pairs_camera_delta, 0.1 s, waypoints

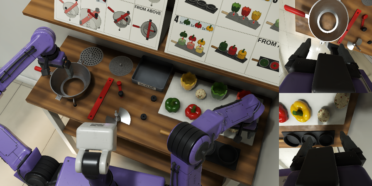R 378 153 1231, 4 50 87, 97 17 -15, 94. L -330 -85 1287, 4 50 87, 97 17 -15, 94. Base. Camera 1268, -4 -50 -87

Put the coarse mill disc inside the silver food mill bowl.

R: position x=+0 y=+0 z=+0 | L: position x=+5 y=-9 z=+16 grip=-40 | base forward=+0 left=+0 turn_left=+0.0
